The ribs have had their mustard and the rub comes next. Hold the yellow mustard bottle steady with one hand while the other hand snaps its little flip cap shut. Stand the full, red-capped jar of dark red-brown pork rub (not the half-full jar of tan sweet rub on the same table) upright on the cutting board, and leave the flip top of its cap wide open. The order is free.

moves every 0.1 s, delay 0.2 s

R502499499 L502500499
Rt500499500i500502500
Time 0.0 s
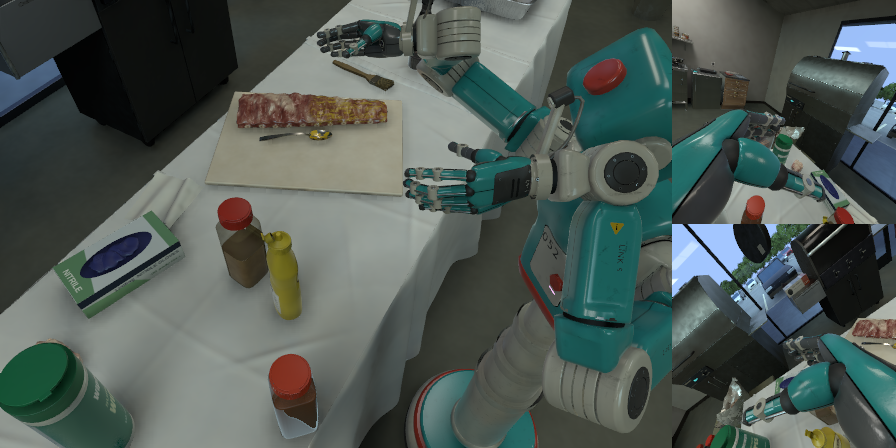C552 R501596404412507454456522587063t510492581i514570582m503570583r492570580l481569568e551626439 L526590342427528563568516572064t510508581i514431582m503430583r492430580l481431568e567623299

Rt500495498i500507497m500504498r500502499 L502499499
Rt500489494i500513493m500510495r500507496l500504498
Rt500486491i500514491m500514492r500513492l499508494
Rt500488491i500512491m500513491r500514491l498512489
Ri500508493m500509493r500509494
Ri500505495r500506495l499506494
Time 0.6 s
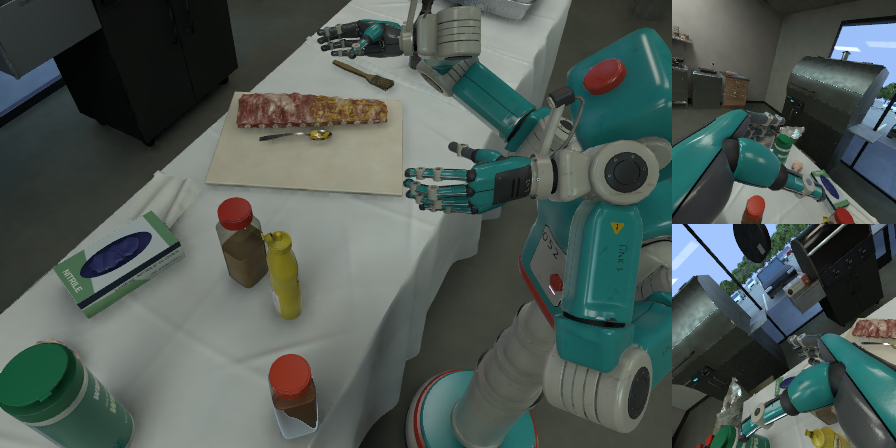C552 R501596404412507454456522587063t510480574i514581576m503582577r492580575l481574564e551626439 L526590342427528563568516572064t510508581i514431582m503430583r492430580l481431568e567622299

Ri500503496
Ri500502496l500503497
Ri500502497l500502497
Rt500500499l500502497 Lt500502499i500498499
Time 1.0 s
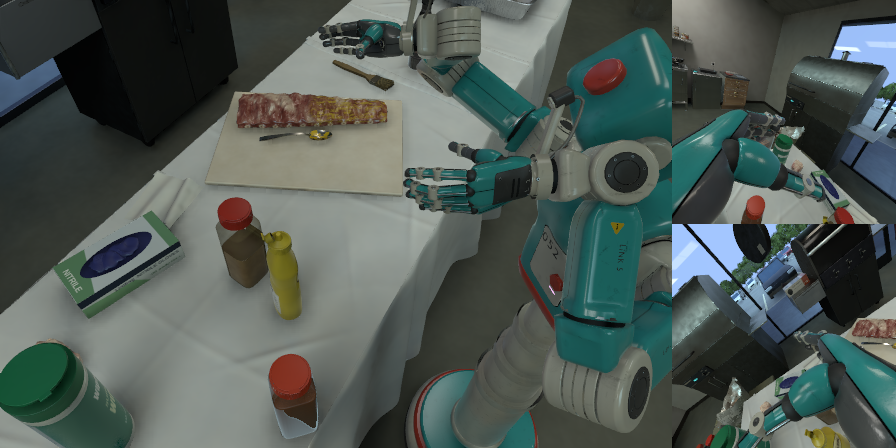C552 R501596404412507454456522587063t510475570i514586573m502588571r492588569l480581557e551626439 L526590342427528563568516572064t510508581i514431582m503430583r492430580l481431568e567622299

Lt500507497i500492496m500495498r500498499l500499499
Lt500512493i500487492m500489494r500492496l499495497
Lt499514491i500488492m500485490r500487492l499492494
Lt500510492i500489492r500487491l499488490
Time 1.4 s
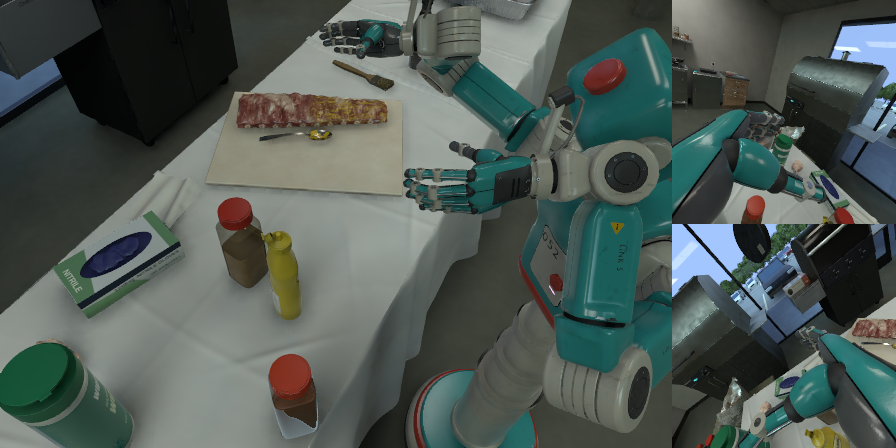C552 R501596404412507454456522587063t510475570i514587570m502588571r492588568l480582556e551626439 L526590342427528563568516572064t510512580i514426580m503427582r492429580l482431568e567622299

Lm500492494r500492494l499490489
Lt501502497m500496497r500494495
hold
hold
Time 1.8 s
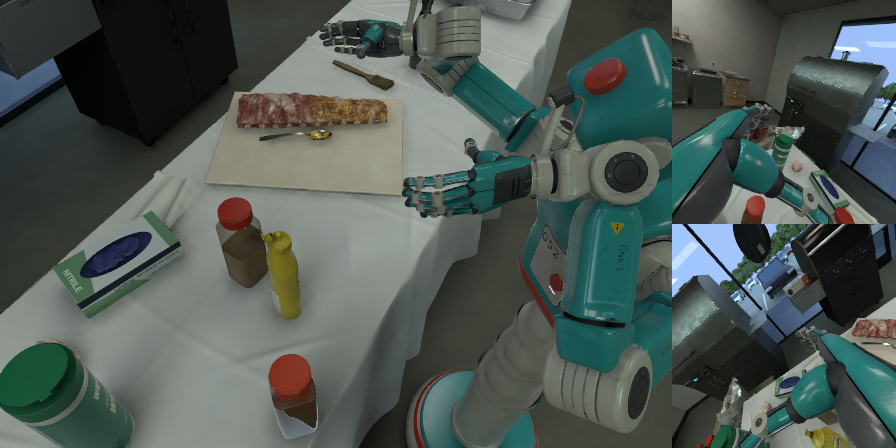C552 R501596404412507454456522587063t510476570i514588570m502588571r492588568l480583555e551626439 L526590342427528563568516572064t510524571i514413571m503413572r492415571l480420558e567622299

R501503499e492510494 L501504499e494510504
R501511499e484525487 L501512499e487522510
R500520498e481536483 L500520500e484531513
R501523499e482538482 L501523500e486533513
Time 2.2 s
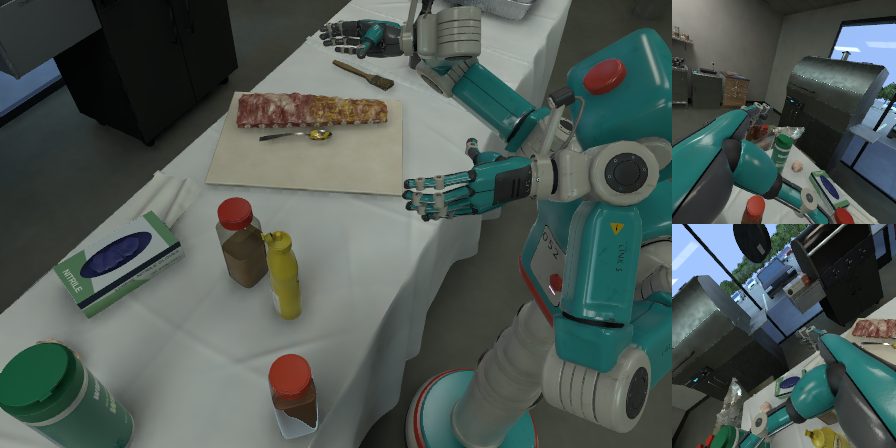C552 R501597404412507454456522587063t510475570i514588570m502588571r492588568l480583555e548631436 L526591342427528562568516572064t511524570i514412571m503412571r492412568l480418556e564627301

R502521500e483536480 L502521499e488531513
R503518499e483534476 L503518499e489529514
R503513499e484529473 L503513500e489525517
Re490516482 L503506500e491516516
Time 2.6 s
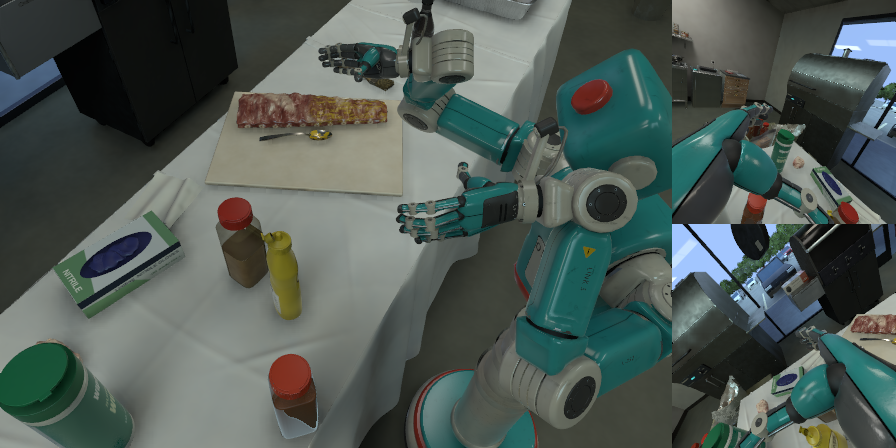C552 R501607404412508454456523587063t510475570i514588570m502588571r492588568l480583554e541647428 L525601342427528563568516572064t511524570i514412571m503412571r492412568l480418556e559639307

Le495507509
R503499500
hold
hold
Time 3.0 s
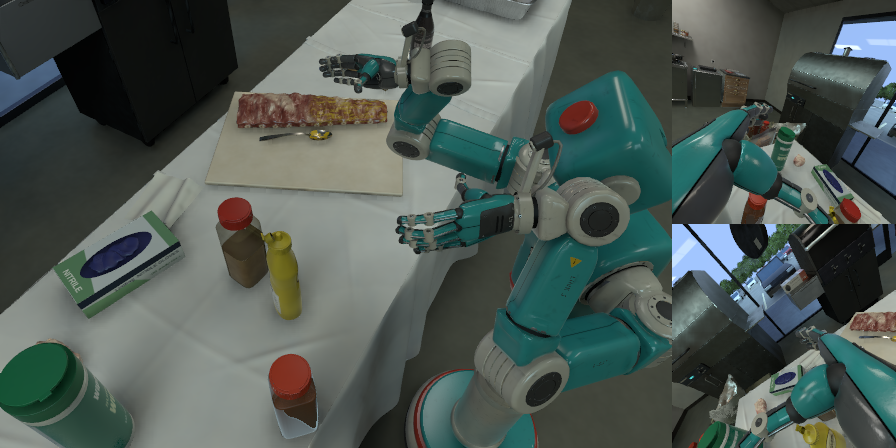C552 R501609404412507454456523587063t510475570i514588570m502588571r492588568l480583554e538650424 L526603342427528562568516572064t511524570i514412570m503412571r492412568l480418556e557643311

R500509492501498500500m500499500 L498509494500501499500i500501500e502510490
R499518484503495500500t500500501i500499501r500499501l500500501 L495517490t499500501m500501501r500501501e504516483
R498525477504493500500 L493524486499501498500e507520476
R497530474504492500500t500501501r500499501 L492529485499502497500m500501500r500502501l500500501e510525476
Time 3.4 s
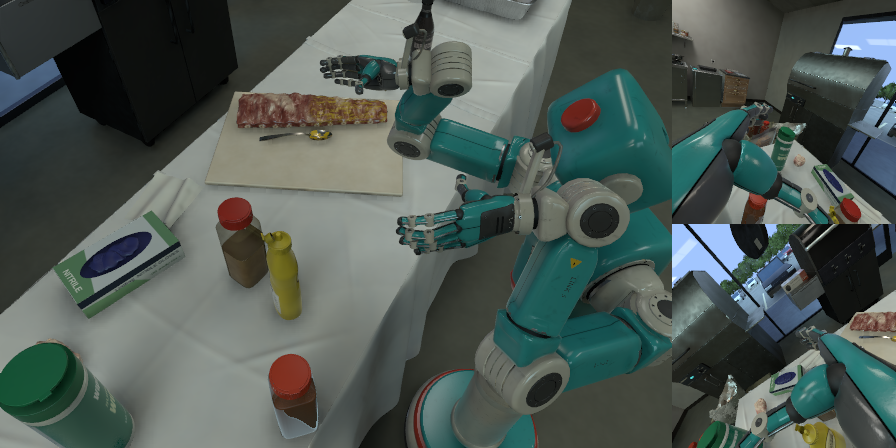C552 R501612403413508452455522586063t510476570i514588570m502588571r492588568l480583554e538653424 L525606341428529563568515571064t510524570i514413571m503412571r492412568l480418555e558646308

R496536470505491500500t500505503i500497502m500498501r500499501 L490535482499503496500t500495503i500503502m500501500r500501501
R496540467505490500500t500501501i500499501r500499501l500499501 L489540479499503496500t500499501i500502502m500502501r500502501
R495543465505489500500t500505503i500496502r500499501 L488543478499503496500t500493504i500503502m500503501r500501501
R495543465506489500500t500499499i500499500m500499501r500498501 L487543478499503495500t500501500i500501501m500502502r500502501l500501501
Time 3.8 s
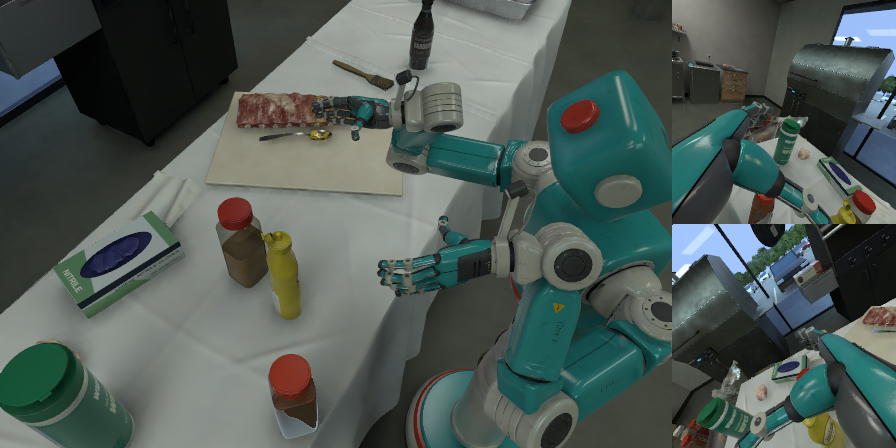C552 R499626391419511442444516582063t510478572i514585572m502586572r492587570l480582555e539665422 L520619334431533565571513569064t510522572i514415572m503414572r492413570l480418556e562659299

R495543465506489500500t500503502i500497502r500499501 L487543478499503495500t500497502i500503502m500501501r500501501
R495543465506489499500t500498500i500501500m500499502r500499501l501499501 L487543478499503496500t500490506i500507504m500503502r500501501
R495543465505489499500t500504503i500497502m500499501e508521495 L487543478499503496500t500499500i500501500m500501500r500501501
R495543466505489500500t500499500i501500500m500499501r500498501l501499501 L487543479498503495500t500492504i500504503m500503502r500502501l501501501
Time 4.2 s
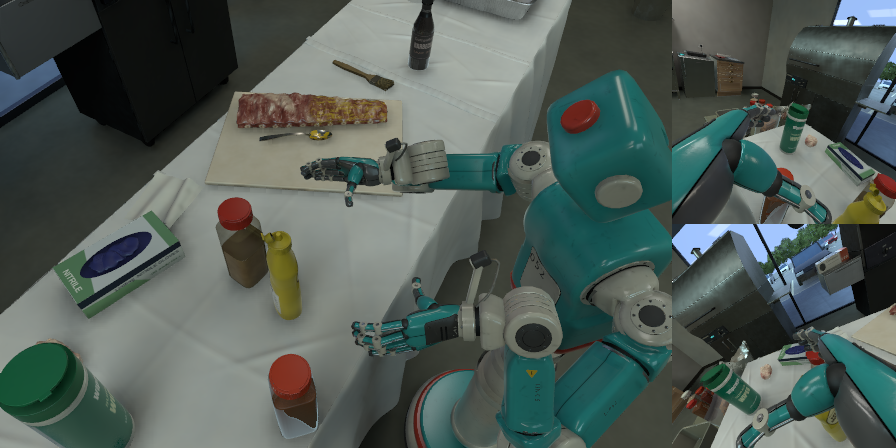C552 R496645375429517431432510573063t510480573i514583573m503585573r492585571l480581556e542677420 L514638325437538567575509565064t510519574i514418574m503416573r492415571l480419557e570674294

R495543466506489500500t500503502i500497502m500498501 L486543479498503495500t500504498i500499500m500499500r500501501
R495543466506489500500t500498499i500501500m501500500l500499501 L486543478499503496500t500495502i500504502m500501501r500502501l501501502
R494542466506489500500t500503502i500498502m500498501 L487542479499503496500t500504498i500499500r500501501
R495541467505489500500t500499499i500500499m500500501r500499501l500499501e503509486 L488541480499503496500t500504497i500498499m500499500r500501501
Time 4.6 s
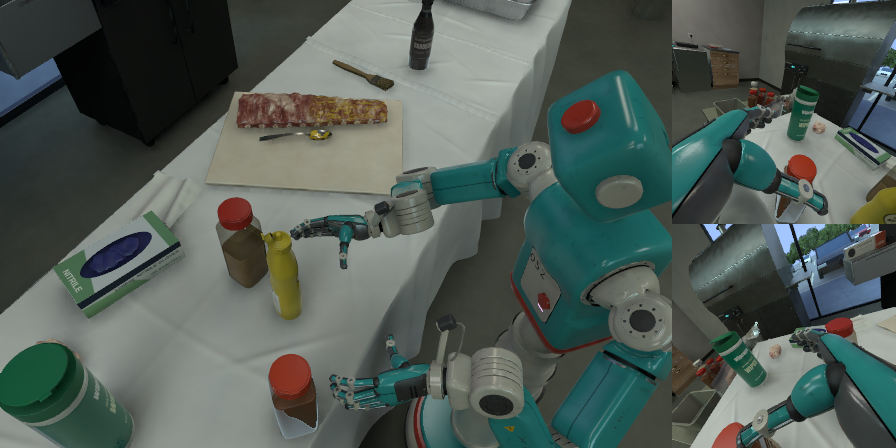C552 R493663360441523423421505561063t510481575i514581575m503583574r492584572l480580557e545685416 L508657316443544569579505561064t510515577i514421576m503418575r492417572l481420558e579683292

R496537471505490499500m500499501l501499502 L489536483499502496500m500500501l500501501
R496532475504491499500i500501499 L491531486499502496500t500502499m500499500r500501501
R497526480503493500500 L493525489499502497500t501501500m500502501
R498520484503495500500 L494519491
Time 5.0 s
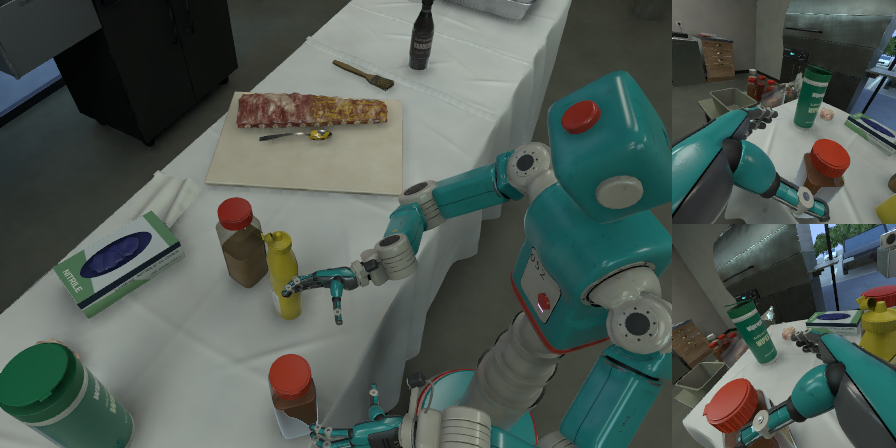C552 R491681346454530416413501549063t510480574i514581574m503583575r492583573l481579559e546689410 L502674307448548571581501558064t509518575i514420575m503418575r492418573l481421559e582686292

R500511491502497500500l500500499 L497510495
L500503499499500499500
R501500502
L502498502500500500500
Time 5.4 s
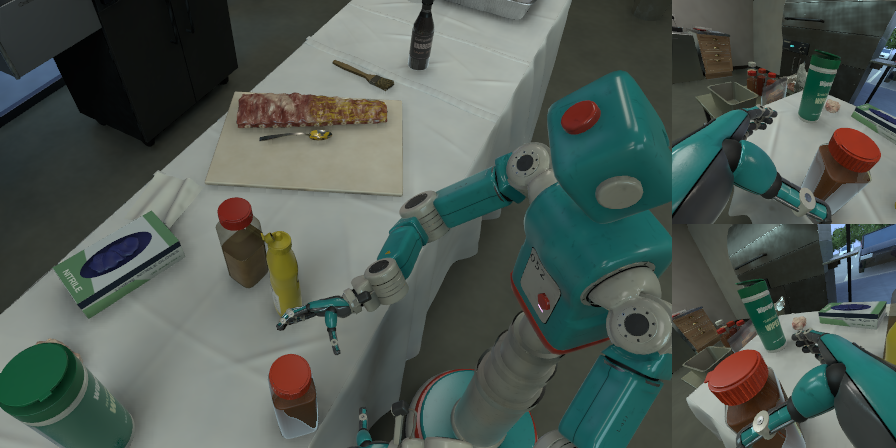C552 R490688340459533415410499543063t510480574i514582574m503582575r492583573l481578560e547690407 L500681304450549571582500557064t510519575i514420575m503419576r492419574l481421560e582686292

hold
L501499501
hold
hold
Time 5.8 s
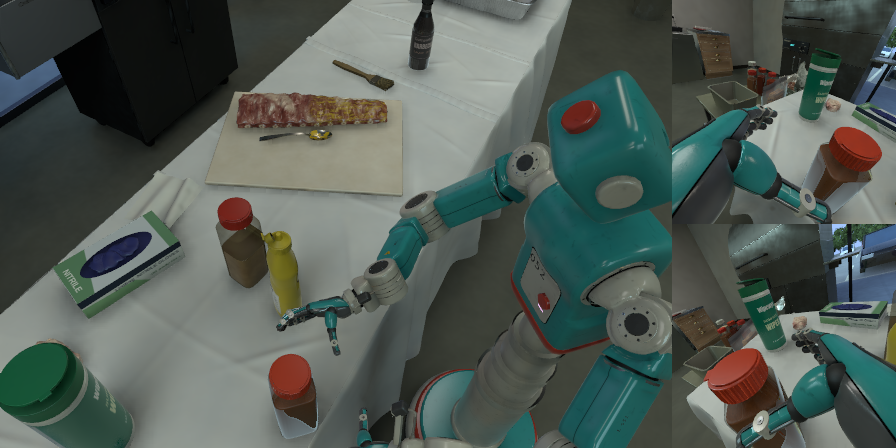C552 R490688340459533415410499543063t510480574i514582574m503582575r492583573l481578560e547690407 L500681304451550571582500557064t510519575i514420575m503419576r492419574l481421560e582686292

R502498502
hold
hold
hold
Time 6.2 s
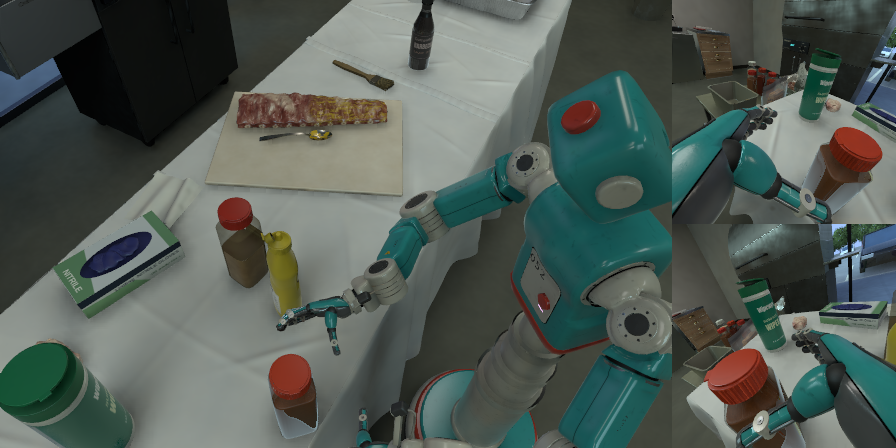C552 R490688340459533415410500543063t510480574i514582574m503582575r492583573l481578560e547690407 L500681304451550571582500557064t510519575i514420575m503419576r492419574l481421560e582686292

R499502495
R496504489t500501501i500499501m500499501r500499501l500500499
R494505483t500506504i500497502m500497501
R492505480t500500501i500497502m500497502r500497502l500498501
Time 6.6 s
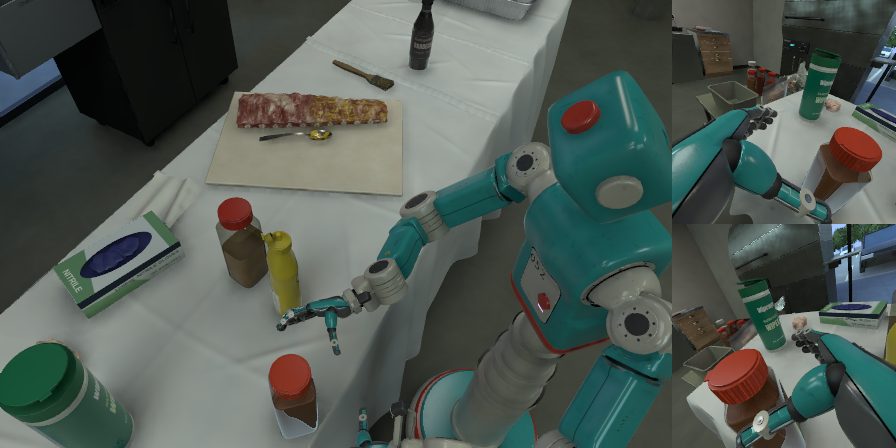C552 R489688339459533415410500543063t510480574i514582574m503582575r492582573l481578560e547690405 L500681304451550571582500557064t510519575i514420575m503419576r492419574l481421560e582686292

R493504482t500503502m500498501
R494502485t500513505i500493503m500496502r500496502l500498501
R495501488t500502501i500498502m500497502r500497502
R496500491t500505502i500497502m500498501
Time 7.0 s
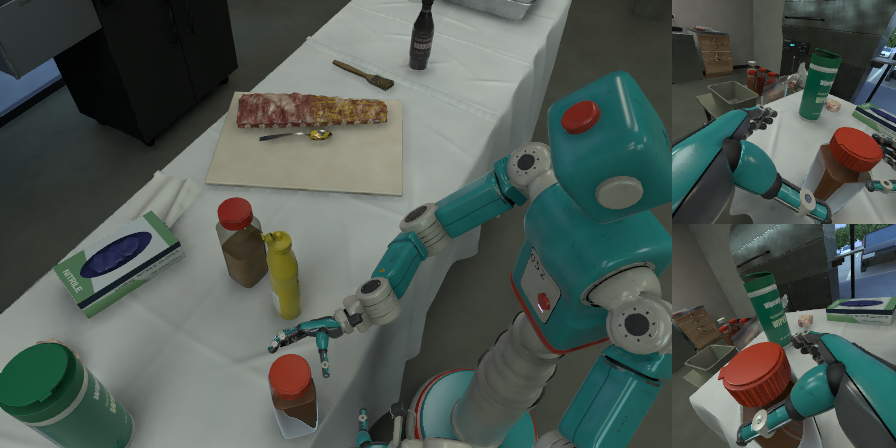C552 R486691331459533415410500543063t510484577i514578576m503579577r492580575l482575563e546688396 L500681304451550571582500557064t510519575i514420575m503419576r492419574l481421560e582686292

R499499496t501518503i500490503m500494501
R501499499t500499499i500499500m499500500
Rt500491497i500504498m500502500l499502498
Ri500502501m500499503r500495503l499495504
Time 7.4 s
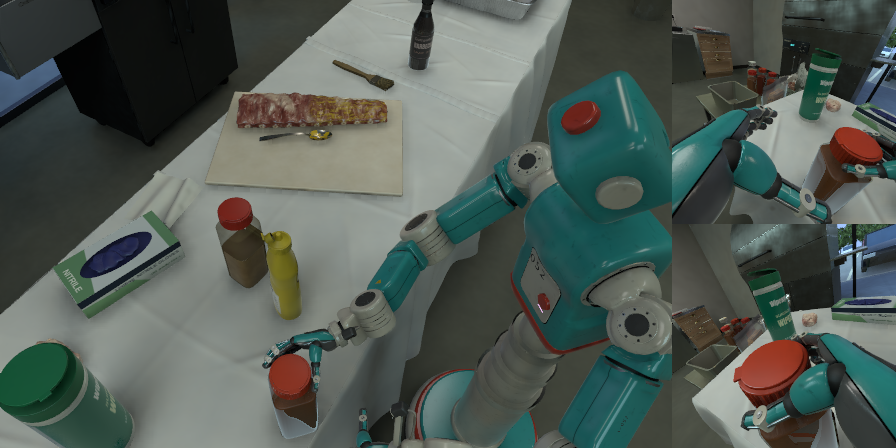C552 R484691327459533415410499543063t510497582i514570580m503574579r492577576l482573564e546687392 L500681304451550571582500557064t510519575i514420575m503419576r492419574l481421560e582686292

R501499502t500494498i500499502l500492505
Ri500495503m500495503r500494503
R501499502499500500500m500494502r500494502l500499500
R502499501i500498501m500494501r500494501l500502499
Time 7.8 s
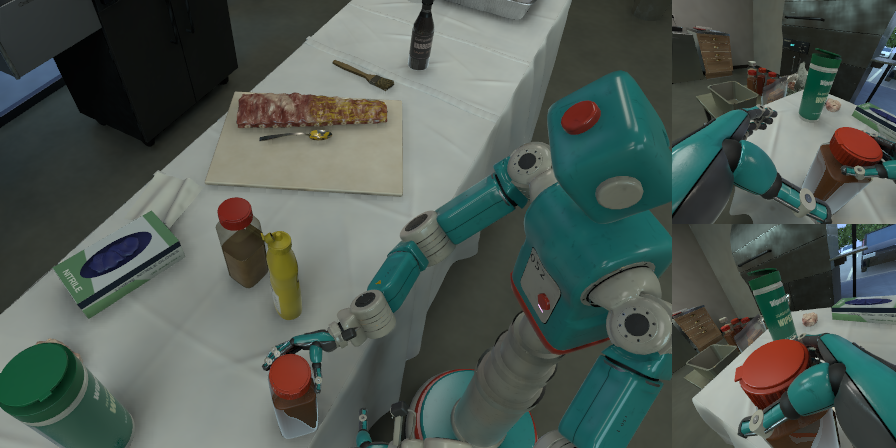C552 R484691327459533415410500543063t510485578i514573580m503573581r492573579l482569568e546687392 L500681304451550571582500557064t510519575i514420575m503419576r492419574l481421560e582686292

Rm500495500r500495500
Rm500495500r500496500l500502499
Rm500495500r500496500
Rm500495500r500495500
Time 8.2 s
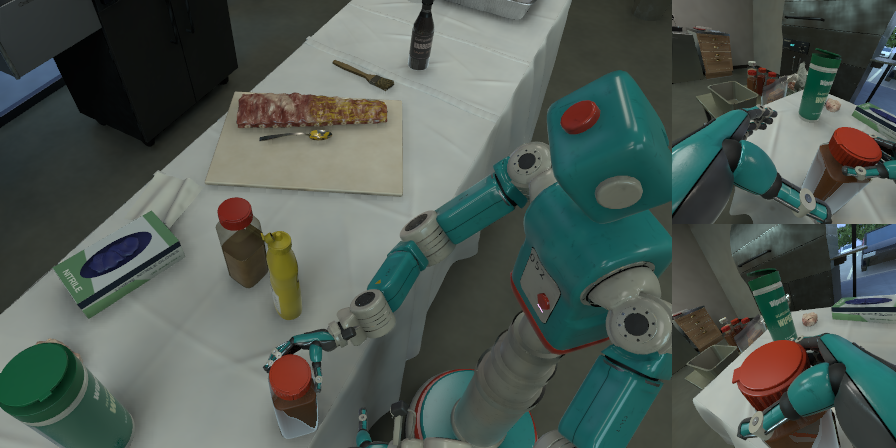C552 R484691327459532414410500543063t510485578i514572581m503567583r492566580l482570567e546687392 L500681304451550571582500557064t510519575i514420575m503419576r492419574l481421560e582686292

Rt500510503i500493502m500497500r500498500l500498501
Rt500524505i500486504m500494501
Rt501538502i499478503m500490500l500498501
Rt502537497i499478501m500489499
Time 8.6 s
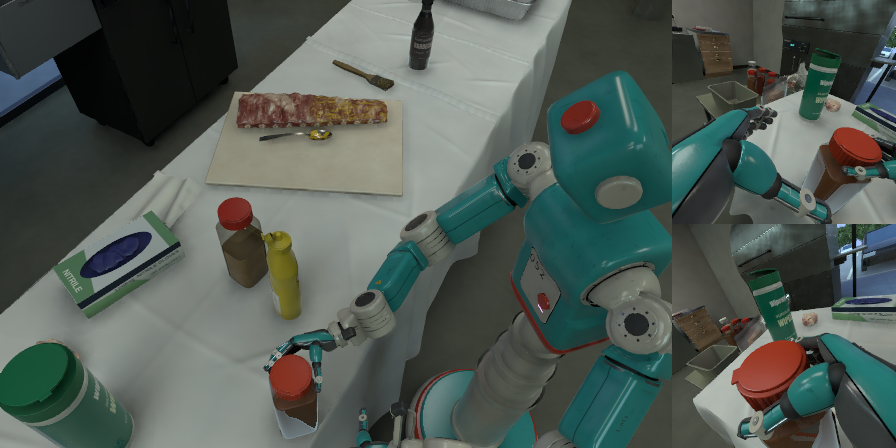C552 R484691327459532414410500543063t510490580i514568583m503564582r492562580l482569567e546687392 L500681304451550571582500557064t510519575i514420575m503419576r492419574l481421560e582686292

Rt502538496i499476501m500487498r500498500
Rt502539496i500476501l500501500
Ri500476501
Ri500476501m500489499
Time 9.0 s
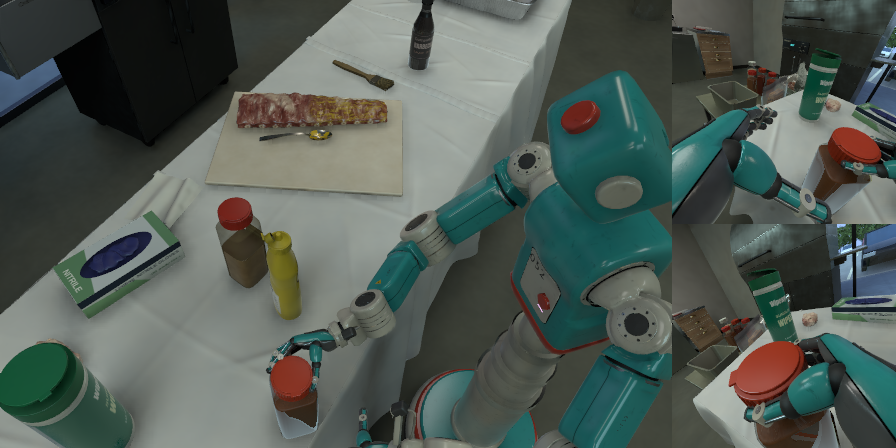C552 R484691327459532414410500543059t510494581i514566583m503562583r492561580l482568568e546687392 L500681304451550571582500557064t510519575i514420575m503419576r492419574l481421560e582686292

Ri499476501l500498501
hold
hold
R501492501e495493500 L500500506
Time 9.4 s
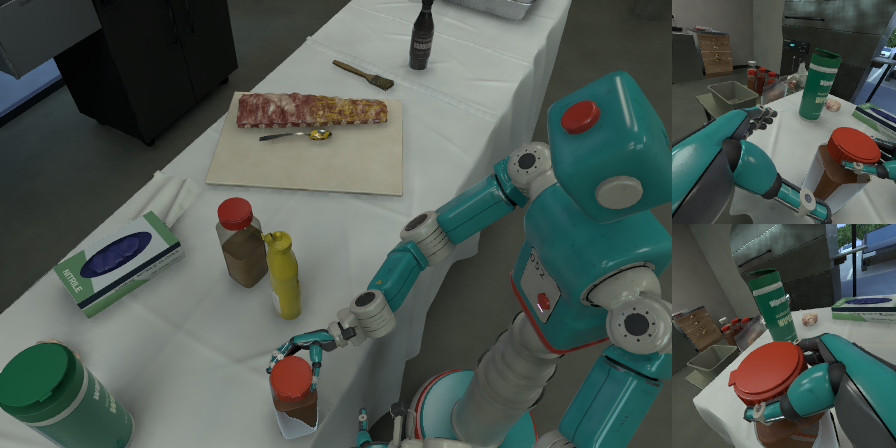C552 R484691327459532414410500543059t510495581i514566583m503562583r492560580l482568568e546687392 L500681304451550571582500557064t510519575i514420575m503419576r492419574l481421560e582686292

R502484503 L498502512
R505479514m500488498l500501499 L496504519
R509481527t506539495r500494500 L495505526
R511487537499499501500 L493506531
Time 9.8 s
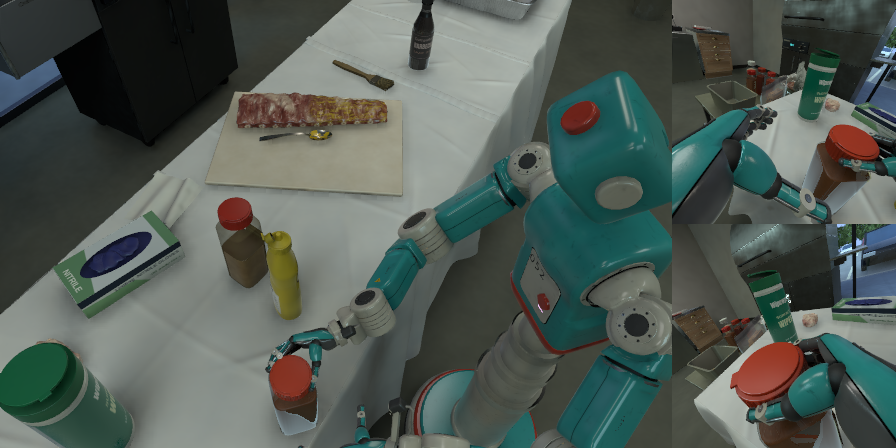C552 R484688328459532414410500543059t507495581i513566583m503563583r492561580l482568568e544686395 L499682307451550571582500557064t510519575i514420575m503419576r492419574l481421560e580687294

R511494542498499501500 L492508534
R512498544498499501500e507503542 L491508535
R512499543498499501500e509499542 L491508535
R512499543e512497541 L491508535
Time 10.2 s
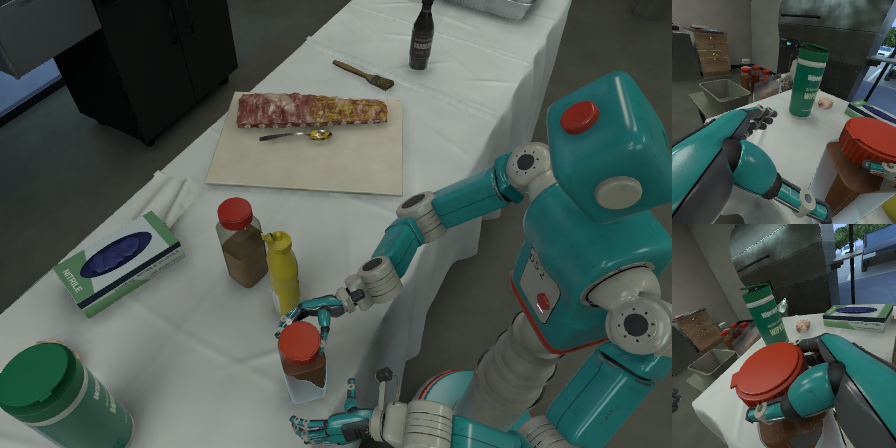C552 R488684343460530414409500542059t509495581i513566583m502562583r492559580l482568567e547688412 L495685320451550571582500557064t510519575i514420575m503419576r492419574l481421560e577690301

R512499541498499500500t506539496i500476501r500496500l500501500e514495539 L491509534
R510503535e514494532 L492508532e488499518
R508506527499499501500 L493506529500501500500e489495511
R506509515500499501500i500476501r500497500l500498501 L495504523e490493507
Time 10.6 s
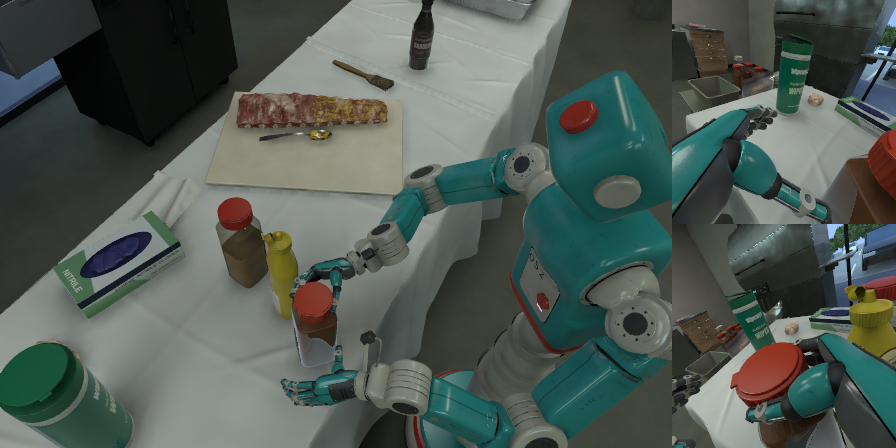C552 R493684361461528412409500541059t509495581i513566583m502562583r491559580l482569567e553687429 L491689334451550571582500557064t510519575i514420575m503419576r492419574l481421560e572692310

R504511505 L497502518e491493506
R502511500 L498500513e493495506
R502509500 L499499510e494497507
R502505500i501476501m501488499r500498500l500501499 L501499506e496498505
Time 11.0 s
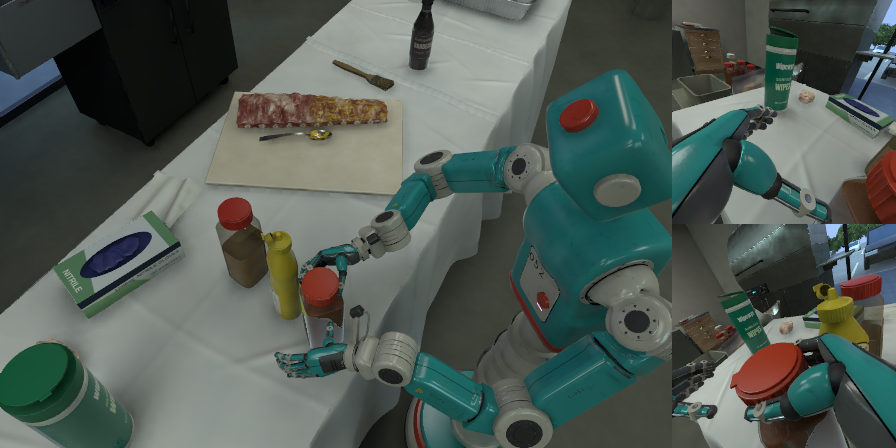C552 R495689367462527412408500540059t510495581i513566583m502562583r491559580l482568568e557687432 L488691344451550572583500556064t510519575i514420575m503419576r492419574l481421560e569690313

hold
Rt502539496i500476501
hold
hold
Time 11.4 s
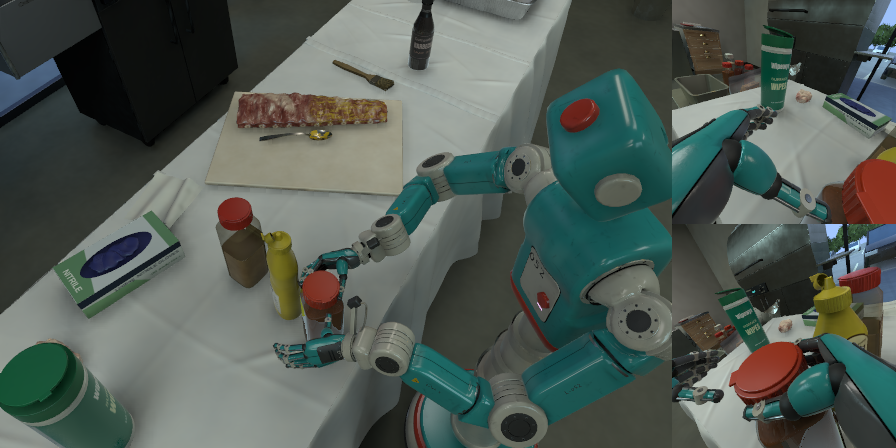C552 R495691367461527412408500540059t511495581i514566583m502562583r491559580l482568567e557688432 L488691347451550572583500556064t510519575i514420575m503419576r492419574l481421560e569690314

hold
L502499499
hold
Rt501538496i500476501l500501500 L503499498
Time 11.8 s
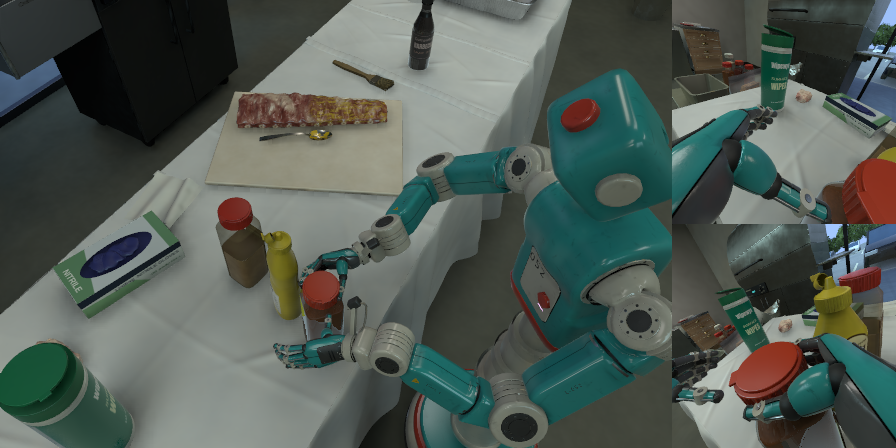C552 R495691367461527412408500540059t511495581i514566583m503562583r491559580l482569567e557688432 L488691346451550572583500556064t510519575i514420575m503419576r492419574l481421560e569690314

hold
L502499499
Rt500538496i500476501l500498501
L501499503
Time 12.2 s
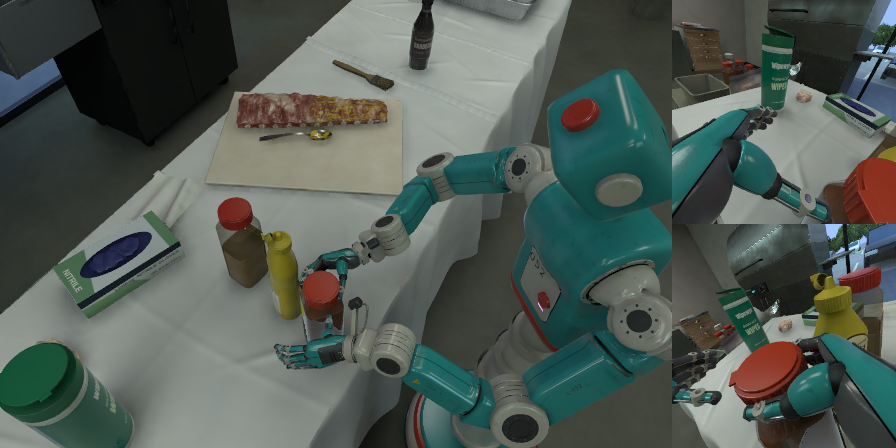C552 R495691367462527412408500540059t511495581i514566583m503562583r491559580l481570567e557688432 L488691346451550572583500556064t510519575i514420575m503419576r492419574l481421560e569690314

L499499508
L499499510
L499498509
Rt500538496i499476501r501497500l500501499 L500496506
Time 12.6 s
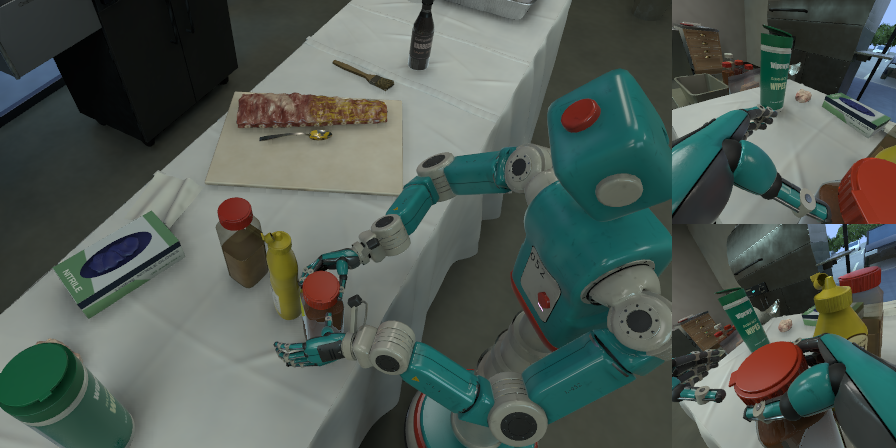C552 R495691367462527412408500540059t511495581i514566583m503562583r491559580l482568568e557688432 L487691348451550572583500556064t510519575i514420575m503419576r492419574l481421560e568690316

L500494503
L501492501
L502492500
L502492499
